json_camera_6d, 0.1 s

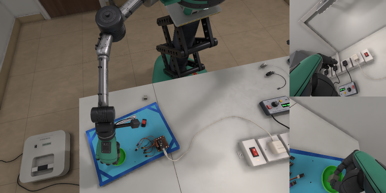R -112 237 598, 5 44 89, -5 90 -44, 3, tips 17 33 124, 17 59 126, 7 45 63, -10 43 56, -22 42 51. L 457 -115 412, 5 44 90, -37 -83 42, 96, tips 15 12 123, 21 -106 124, 4 -106 125, -13 -107 122, -28 -104 102. Base. Camera 687, -5 -44 -90
{"right": {"position": [-0.112, 0.237, 0.598], "rotation": [0.997, 0.024, -0.072, -0.053, 0.895, -0.442], "gripper": 0.003, "thumb": [0.017, 0.033, 0.124], "index": [0.017, 0.059, 0.126], "middle": [0.007, 0.045, 0.063], "ring": [-0.010, 0.043, 0.056], "little": [-0.022, 0.042, 0.051]}, "left": {"position": [0.457, -0.115, 0.412], "rotation": [-0.928, 0.354, -0.116, -0.369, -0.828, 0.423], "gripper": 0.096, "thumb": [0.015, 0.012, 0.123], "index": [0.021, -0.106, 0.124], "middle": [0.004, -0.106, 0.125], "ring": [-0.013, -0.107, 0.122], "little": [-0.028, -0.104, 0.102]}, "base": [0.000, 0.000, 0.000]}

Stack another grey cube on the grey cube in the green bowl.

{"right": {"position": [-0.112, 0.238, 0.599], "rotation": [0.997, 0.023, -0.072, -0.053, 0.895, -0.442], "gripper": 0.000, "thumb": [0.017, 0.040, 0.122], "index": [0.017, 0.051, 0.123], "middle": [0.007, 0.045, 0.063], "ring": [-0.010, 0.043, 0.056], "little": [-0.022, 0.042, 0.051]}, "left": {"position": [0.456, -0.115, 0.412], "rotation": [-0.928, 0.354, -0.116, -0.369, -0.827, 0.423], "gripper": 0.096, "thumb": [0.015, 0.012, 0.123], "index": [0.021, -0.106, 0.124], "middle": [0.004, -0.106, 0.125], "ring": [-0.013, -0.107, 0.122], "little": [-0.028, -0.104, 0.102]}, "base": [0.000, 0.000, 0.000]}
